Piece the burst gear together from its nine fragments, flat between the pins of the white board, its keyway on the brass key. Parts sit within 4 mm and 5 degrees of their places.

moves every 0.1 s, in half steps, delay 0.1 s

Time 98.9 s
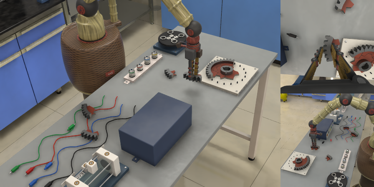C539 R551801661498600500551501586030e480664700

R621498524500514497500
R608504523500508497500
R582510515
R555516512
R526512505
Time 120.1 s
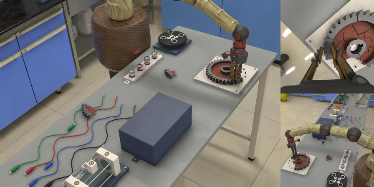C539 R608814663499600500469500595029e531708727

hold
hold
R495496503
R495488503
R495474503
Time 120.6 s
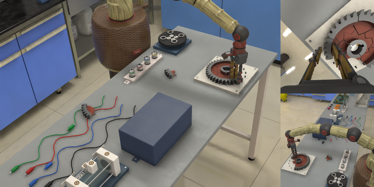C539 R608815663500600500469500595041e531708727

R495462503
R492456503500502500500
R474460509500508500525
R446466516500516500500
R415476526500532500500
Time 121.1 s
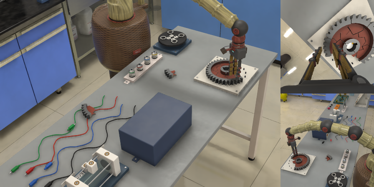C539 R605807664500600499473500596041e530700728

R393482533501552499500
R380488538501566499500
R377492538501570501500
R379496539501570501500
R379498536501570501500
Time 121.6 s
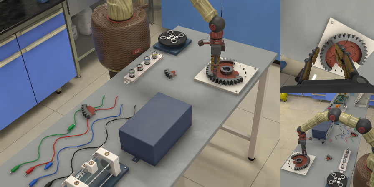C539 R578804673500600499523501597063e516675732

R379498536501570501500
R379496536501570501500
R377496538501570501500
R377496538501568501500
R384498536501562501500
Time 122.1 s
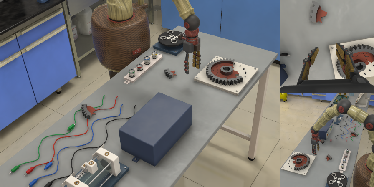C539 R547804682501600499576500565066e500660737

R396500533501550501500
R415502526501534501500
R437506519501516501500
R460506512501506501500
hold
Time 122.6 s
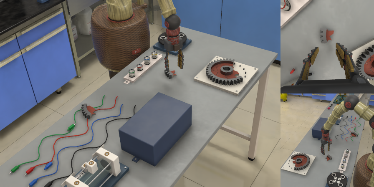C539 R525805688501600500593500537066e488652740

hold
hold
hold
R485508516500498500480
R473522533
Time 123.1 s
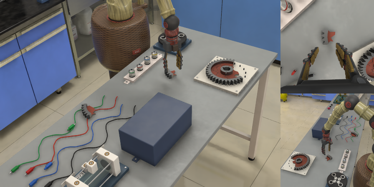C539 R524806689500600500593500537066e487652740

R468536541
R471542536
R481544524
R492538509
R497522500
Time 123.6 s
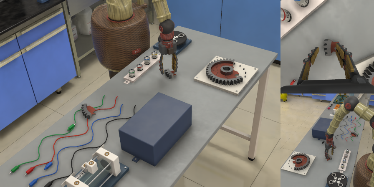C539 R518816697500600500593500538062e488655739

R497506500500500500467
hold
hold
hold
R499494499
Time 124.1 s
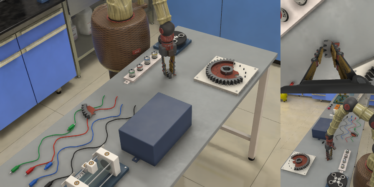C539 R518818697500600500593500538030e489657738

R499480499
R499466499499500499495
R499452501
R504446501500496500500
R529440494500484500500
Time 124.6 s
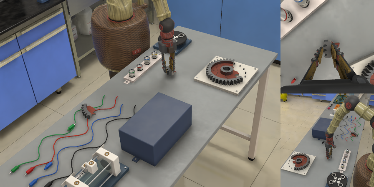C539 R518812696500600500593500538030e487653741

R556442488501466501500
R587454481500446500500
R604470477500430500500
R611486478500424500500
R612492477500422500500
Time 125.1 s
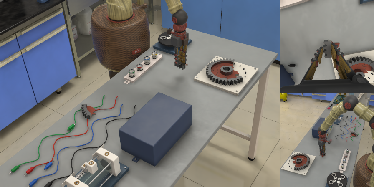C539 R538801692499600500568501573030e492651744

R609496480500422497500
R609494477500422497500
R608494479500422497500
R609494477500422497500
R611494478500422497500
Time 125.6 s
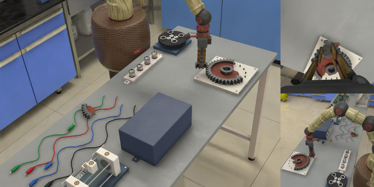C539 R564801687499600500512500599029e507661741

R612494477499422499500
R611496478499422499500
R611496478500422497500
R609496477500422497500
R609496477500424497500
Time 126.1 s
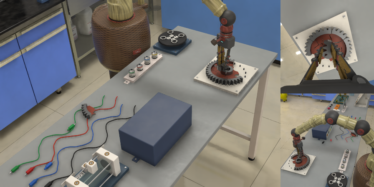C539 R597801681499600500440499580029e523677738

R599500479499436499500
R591504482500452497500
R569510486498472496500
R546516490498486496500
R522512496
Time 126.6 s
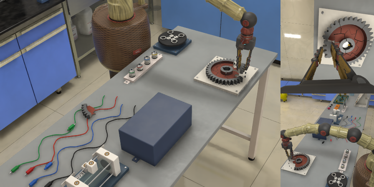C539 R619803676499600500412499547029e536702734

hold
hold
hold
hold
R496500504
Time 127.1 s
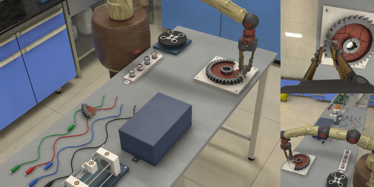C539 R623805676500600500411500545029e538708734

R496504504
R495506503
R493502502
R493500502
R495500503
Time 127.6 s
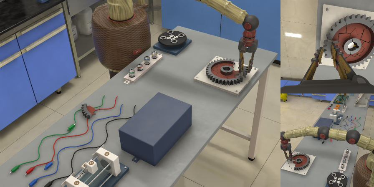C539 R623807676500600500411500546029e538709734

R493504505
R493506505
R492506503
R492504503500502500500
R492504503
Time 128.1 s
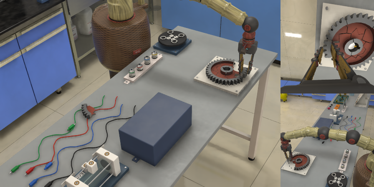C539 R623810676500600500411500546029e538711734

R492504503
R495504503
R495502503
R495502503
R493504505
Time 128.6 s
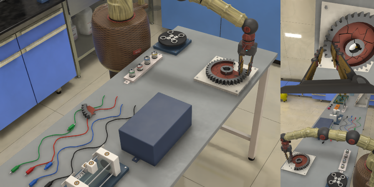C539 R623812676500600500411500546029e538712734

R495504503
R495502503
R493500502
hold
hold
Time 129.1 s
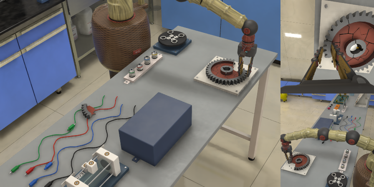C539 R623814676500600500411500546029e538713734

hold
R495498503500500500511
hold
hold
hold
hold
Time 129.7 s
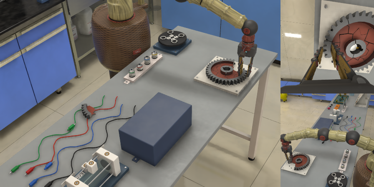C539 R623814676500600500411500546032e538714733

hold
R493488505
R493474505
R493460502500500500525
R487456499
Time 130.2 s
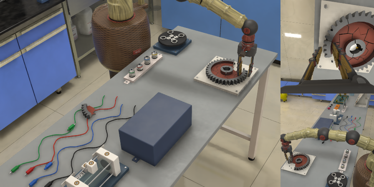C539 R623813676500600500411500546041e538712734

R470460495
R437468486500504500500
R404476478500512500500
R379482470500524500500
R371488467500532500500
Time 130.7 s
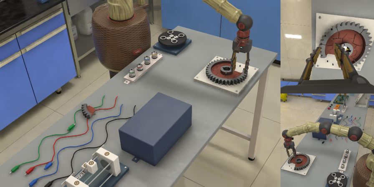C539 R612805673500600500413500550057e532697733

R368494465500540500500
R368498465500544500500
R368496465500546503500
R369496466500544503500
R369496466501544501500
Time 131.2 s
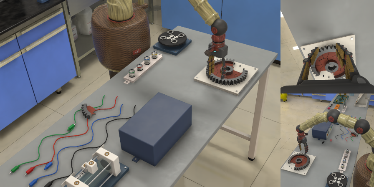C539 R579804664500600500435501576066e515679728

R366496466501546501500
R366494463500546500500
R368496465499544501500
R369496466500544503500
R369496466500546503500
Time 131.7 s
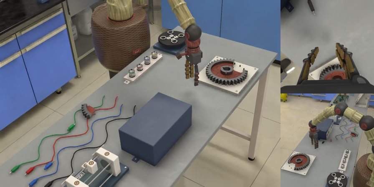C539 R545804654501600500471500596066e497670723

R368496465500546500500
R366496466500546500500
R366496466499544501500
R368496465500544503500
R369498466500544503500
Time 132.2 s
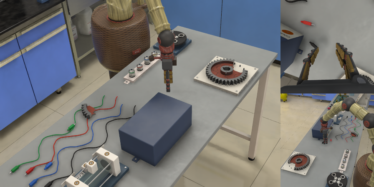C539 R512804645501600500511500599066e480665719

R371496465500546500500
R371496467499546501500
R369496466499544501500
R371496467500544503500
R372496466499546501500
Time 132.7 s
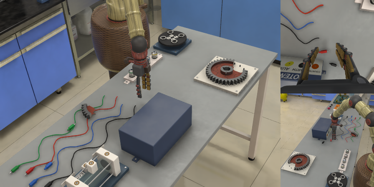C539 R478804635500600500549500587066e463665714

R372496466499546501500
R371496467499544501500
R371494467499544501500
R372498469500544503500
R372496466499540501500
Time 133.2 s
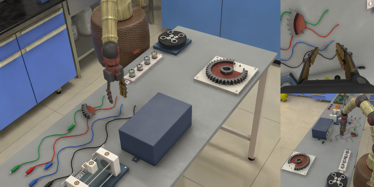C539 R445804626500600500580500560066e446669709

R377498470499534501500
R385498472499524501500
R404500475499514501500
R427504483499506501500
R453506490
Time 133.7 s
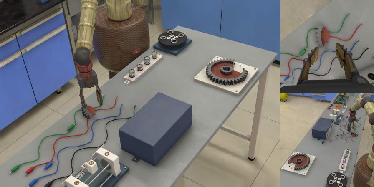C539 R417804617500600500593500538066e430677704

R480504498
hold
R503494503
hold
hold
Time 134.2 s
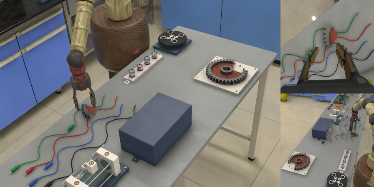C539 R408806615500600500593500537066e427680703

hold
R503496503
hold
hold
hold
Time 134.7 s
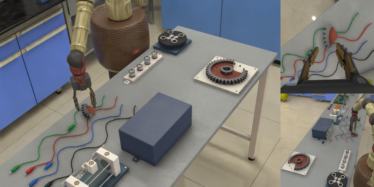C539 R408806615500600500593500537066e427680703

R493506520500500500480
R482520535
R475536542
R478542537
R489542525
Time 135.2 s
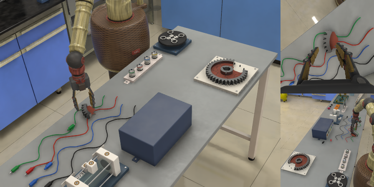C539 R405810620500600500593500537066e425680704

R498536511500500500463
R503520503
R501506501
hold
hold
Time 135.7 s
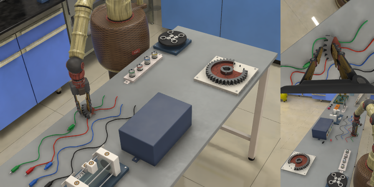C539 R404819622500600500593500537031e424684703

hold
R500490503
R500478503500500500495
R501462501
R503448503
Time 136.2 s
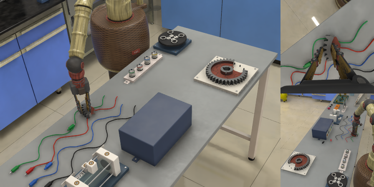C539 R404818623500600500593500537030e424683704

R510442507
R535438515500494500500
R565438523500486500500
R598452534501474501500
R618468542501462501500
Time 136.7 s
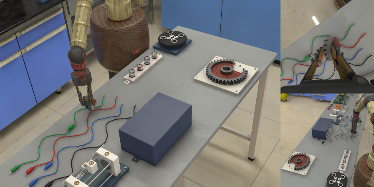C539 R410805625500600499591500541030e428672709

R629486545503452500500
R627492544501446499500
R626496546501442499500
R626496546500440497500
R629494545501440499500
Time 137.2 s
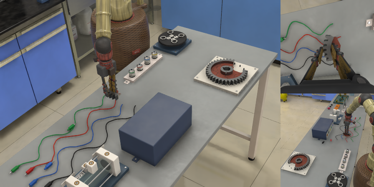C539 R439801634499600500571501571030e445662715

R629494545501440499500
R629494545501442499500
R629496545501442499500
R627496544501442499500
R627494544501440499500
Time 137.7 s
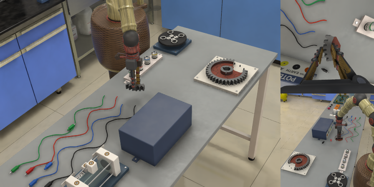C539 R475801647499600500520500598030e461658721

R627494544501440499500
R627494544500442500500
R629496545500442497500
R629494545500442497500
R628494543501440499500
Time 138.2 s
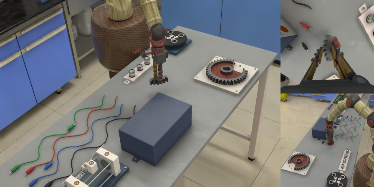C539 R504801657499600500473500596030e478657727

R627494541500440500500
R626496543501442499500
R626496543501442499500
R626494543501442499500
R626494543500442497500
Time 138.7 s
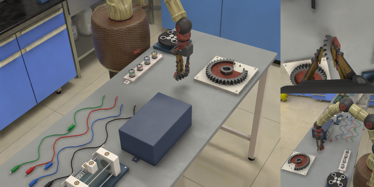C539 R541801669499600500425499566030e495660732

R624494541500442497500
R623494543501440499500
R624494541501440499500
R624496541500442497500
R624496541500442497500
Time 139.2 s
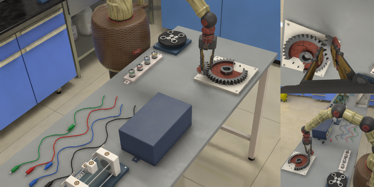C539 R573801680499600500402499518030e512667737

R623494543499442499500
R623494543499448499500
R623496543501456499500
R613498539501468499500
R600504533500480497500
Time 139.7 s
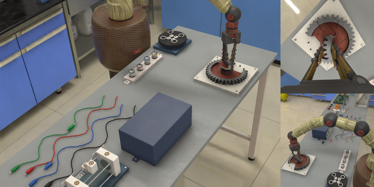C539 R606801692499600500404499471030e529680743

R572512524500490497500
R546516517
R517510508
R502498504
R496492502499500499500
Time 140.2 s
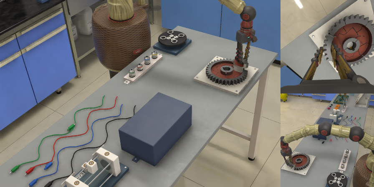C539 R624806698499600500408499461030e539693745

R496492502
hold
hold
hold
R493494499
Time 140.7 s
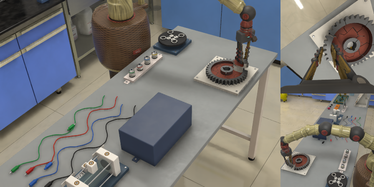C539 R624805698500600500408500461030e539693745

hold
R493492499
hold
hold
hold
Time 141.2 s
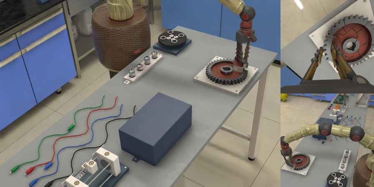C539 R624805697500600500408500461030e538693745

R496496502
R496498504
R495502506
R497502506
R496502504500498500500
R497500503
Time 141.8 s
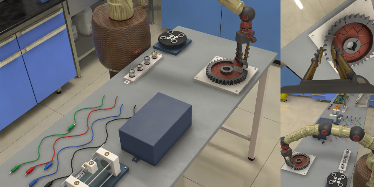C539 R624807698500600500408500461030e539693745

R496502502
R496502502
R494502500
R494502500
R494504500
